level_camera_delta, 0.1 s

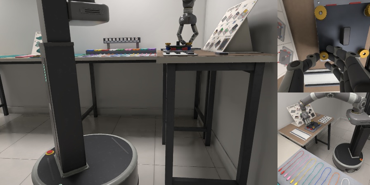R 323 -5 1291, 0 100 0, -98 0 22, 24, tips 0 -24 176, 30 17 176, 0 23 178, -30 15 176. Base. Camera 909, -1 26 97, 100 2 0

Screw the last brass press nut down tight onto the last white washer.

R498500499500499500485t500505498i500500500m500495498r500500500 B500500500
